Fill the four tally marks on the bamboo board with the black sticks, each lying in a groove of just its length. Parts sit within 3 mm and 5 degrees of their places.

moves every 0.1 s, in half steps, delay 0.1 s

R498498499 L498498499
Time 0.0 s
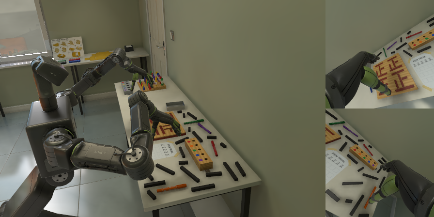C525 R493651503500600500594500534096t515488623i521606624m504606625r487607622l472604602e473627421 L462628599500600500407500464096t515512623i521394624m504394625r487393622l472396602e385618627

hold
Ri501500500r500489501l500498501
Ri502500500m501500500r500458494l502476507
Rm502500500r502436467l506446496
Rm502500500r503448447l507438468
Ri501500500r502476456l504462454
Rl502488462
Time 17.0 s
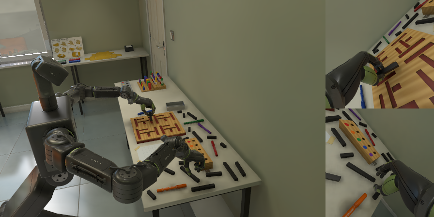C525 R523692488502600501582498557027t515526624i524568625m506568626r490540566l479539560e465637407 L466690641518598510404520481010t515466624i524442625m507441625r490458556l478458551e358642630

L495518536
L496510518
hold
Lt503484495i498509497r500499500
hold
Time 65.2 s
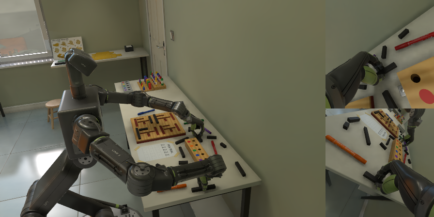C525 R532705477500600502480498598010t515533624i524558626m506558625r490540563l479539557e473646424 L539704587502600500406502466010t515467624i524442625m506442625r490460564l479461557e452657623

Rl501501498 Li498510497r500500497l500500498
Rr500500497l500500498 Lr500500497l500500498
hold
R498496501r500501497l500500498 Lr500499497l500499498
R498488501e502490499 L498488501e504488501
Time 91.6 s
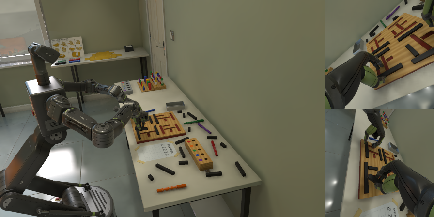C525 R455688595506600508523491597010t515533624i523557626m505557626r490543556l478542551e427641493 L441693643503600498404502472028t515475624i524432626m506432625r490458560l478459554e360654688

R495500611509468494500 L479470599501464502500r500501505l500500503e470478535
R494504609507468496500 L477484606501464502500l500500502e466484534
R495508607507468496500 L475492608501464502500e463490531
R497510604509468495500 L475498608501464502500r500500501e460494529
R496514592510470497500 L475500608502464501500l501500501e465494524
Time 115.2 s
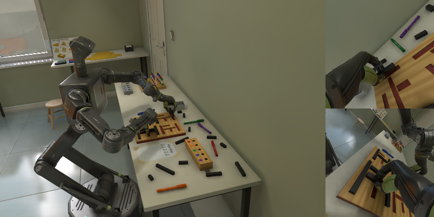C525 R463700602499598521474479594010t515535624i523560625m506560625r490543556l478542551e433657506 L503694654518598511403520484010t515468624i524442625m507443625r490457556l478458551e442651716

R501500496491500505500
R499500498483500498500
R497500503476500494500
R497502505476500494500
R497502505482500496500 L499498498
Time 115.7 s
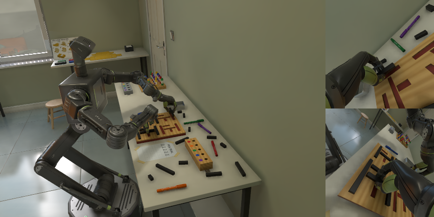C525 R463701602498600507474492596010t515535624i523560625m506560625r490543556l478542551e437654509 L503694654518598511403520484010t515468624i524442625m507443625r490457556l478458551e442651716

R497498503491500496500
R498498501
hold
Rt501515495
hold
Rt500508498i500496499m500496499
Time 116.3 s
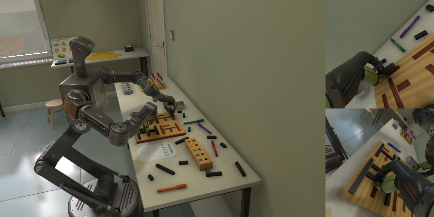C525 R463701602500600501474499597010t515535624i523560625m506560625r490543556l478542551e440652512 L503694653518598511403520484010t515468624i524442625m507443625r490457556l478458551e442651716

R500498500t500501500i500501500m500499500
Rt500498500i500502500m500502500
R498498499t500497500i500504500m500504500 Li499505498
R498492499
R498480501i500502500
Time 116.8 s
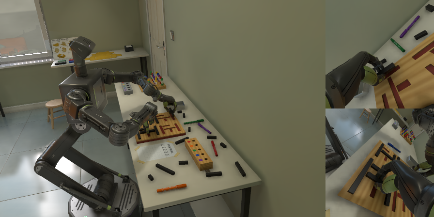C525 R463701602500600501474499597015t515532624i524562625m506562625r490543556l478542551e440652512 L503694654518598511403520484010t515468624i524442625m507443625r490457556l478458551e442651716

R502470491500502500500t500495500i500504500m500504500r500498504l501498502
R506468476500504500500t500495500r500499504l500499503e495476483
R514470453500512500500m500503500r500498507l501498506
R522474428500522500500l500499503
R526478410500526500500t500499500r500500504 L498496499
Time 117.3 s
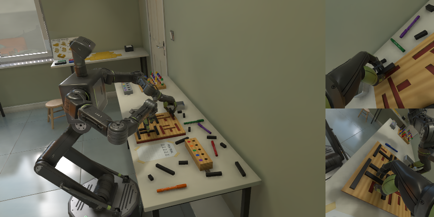C525 R465694597500600501479499598025t515527624i524567625m506567625r490541560l478540554e438648507 L503694654518598511403520484010t515467624i524442625m507443625r490457556l478458551e442651716

R528482403500528500500r500500502l500500502
R529486401500528500500r500500502
R529492401500528500500 Lt501484495m498511494
R531494401500528500500r500500501l500500502e448482460
R529496401500528500500e451480465
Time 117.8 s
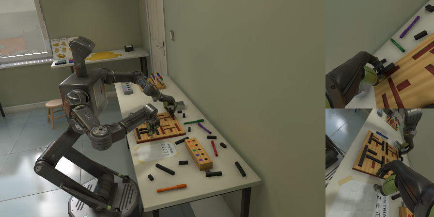C525 R473690571500600502505498600026t515526624i524568625m506567625r490541565l478540558e423644492 L503693653518598511403520484010t515467624i524442625m507443625r490457556l478458551e442651716

R531496401500528500500
R529498401498528501500l501499501
R529498401498528501500
R531498401500528500500
R529500401500528500500
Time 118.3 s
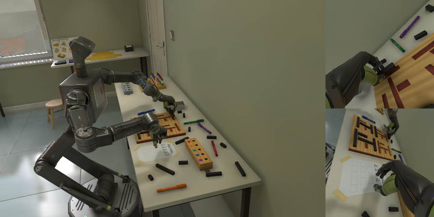C525 R482690544500600502531498595026t515526624i524568625m506567625r490541566l479539560e411641484 L503693653518598511403520484010t515468624i524442625m506444625r490457556l478458551e442651716

R529498401498526499500
R529498401498526499500
R530498403499528498500e493490496
R528502410500528500500
R524504421500524500500
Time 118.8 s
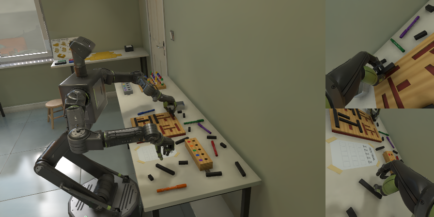C525 R490690516501600502554498584026t515526624i524568625m506567625r490541566l479539560e406639482 L503693653518598511403520484010t515468624i524442625m506444625r490457556l478458551e442651716

R517508441498518499500
R512510460498510499500
R506508476
hold
hold
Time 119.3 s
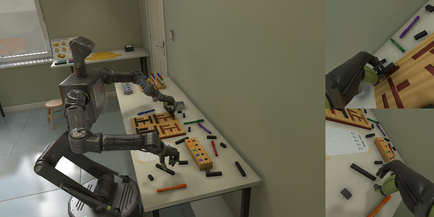C525 R495693501501600502566498575026t515526624i524568625m506567625r490541566l479539560e407640483 L503694653518598511403520484010t515468624i524442625m506444625r490457556l478458551e442651716

hold
Lt500483495m500510495
hold
R499496502
R499496504
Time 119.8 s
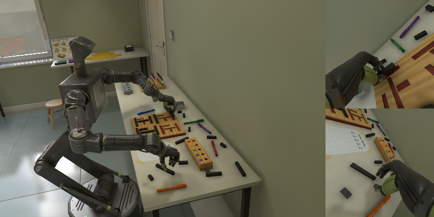C525 R495693501501600501565498576026t515526624i524568625m506567625r490541566l479539560e407640483 L503693653518598511403520484010t515468624i524442625m506444625r490457556l478458551e442651716

hold
hold
hold
R488510526500502500500 L502512499501500498500
R476522550 L504522499501500496500
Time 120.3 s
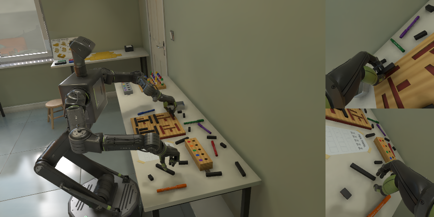C525 R495693502501600501566498575026t515526624i524568625m506567625r490541566l479539560e407640483 L503694653518598511403520484010t515468624i524442625m506444625r490457556l478458551e442651716

R470526560 L502522499
R473526555 L500516500499498498500
R485530535 L498510501
R493534512 L498506501
R499530502 L499502498498500499500
